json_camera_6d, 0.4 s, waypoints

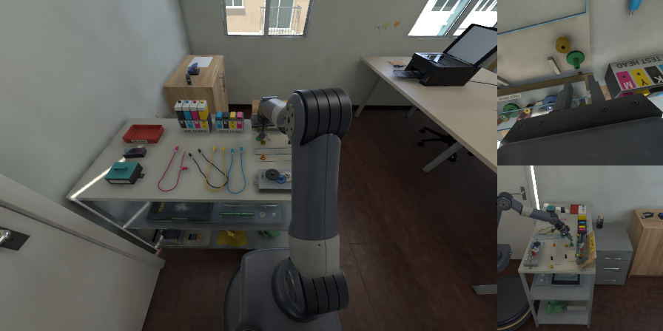R 59 -189 833, -8 13 99, -99 11 -10, 31. Base. Head 0 50. Camera 594, 0 -64 -77
{"arm": {"position": [0.059, -0.189, 0.833], "rotation": [0.124, 0.985, -0.117, -0.989, 0.113, -0.096], "gripper": 0.031}, "base": [0.000, 0.000, 0.000], "head": [-0.001, 0.871]}

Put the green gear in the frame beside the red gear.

{"arm": {"position": [0.060, -0.163, 0.865], "rotation": [0.124, 0.985, -0.118, -0.989, 0.113, -0.096], "gripper": 0.031}, "base": [0.000, 0.000, 0.000], "head": [0.000, 0.871]}
